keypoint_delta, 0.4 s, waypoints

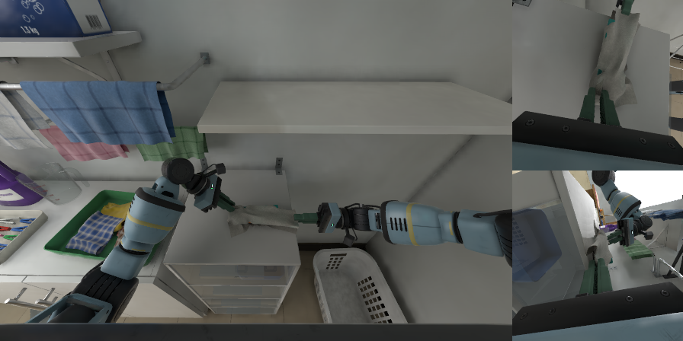R 138 504 308, -100 7 4, -7 -100 -1, 3. L -86 477 337, 60 80 1, 1 0 -100, 10. Base. Head 0 43. Camera 1397, 0 68 73, 100 0 0

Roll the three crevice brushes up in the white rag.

R500500500500496500500504500 L501500500501499505501499496 B500500500 E499500
